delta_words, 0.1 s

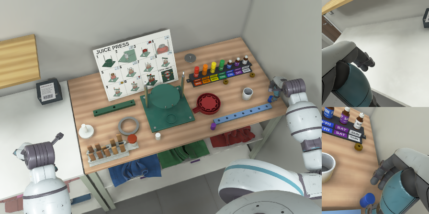R 605 1341 928, 0 100 0, 15 0 99, 45, tips 21 25 153, 34 91 154, 10 90 155. L -511 1115 448, 0 100 0, 91 0 -41, 119, tips 21 14 152, 30 -130 154, 6 -130 154. Base. Camera 1406, -1 84 54, 100 1 0

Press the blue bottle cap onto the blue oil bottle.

R left 1 close 1t500500501i500499501m500500500 L right 0t500500500i500500500m500500500 B500500500
